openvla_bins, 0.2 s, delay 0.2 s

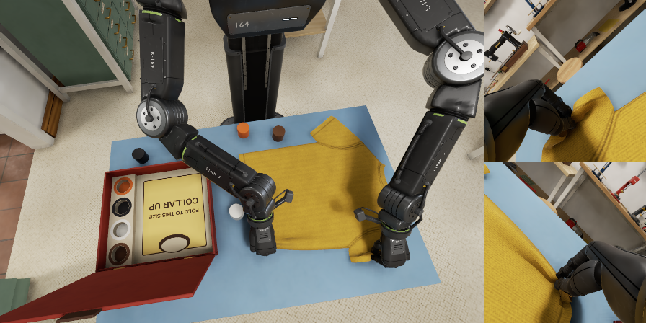R 68 228 678, 4 41 91, 13 90 -41, 0, tips 13 32 105, 19 42 106, 2 40 105, -11 38 102, -23 40 92. L 356 251 655, 5 42 90, -13 -89 43, 0, tips 12 -32 105, 18 -42 105, 3 -41 106, -10 -39 103, -23 -40 92. Base. Camera 1529, -4 -40 -91

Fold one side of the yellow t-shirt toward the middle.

128 124 124 124 129 128 0 128 128 128 128 128 128 128 128 128 128 128 128 128 128 128 126 118 118 123 128 129 0 128 128 128 128 128 128 128 128 128 128 128 128 128 128 128 128 128 128
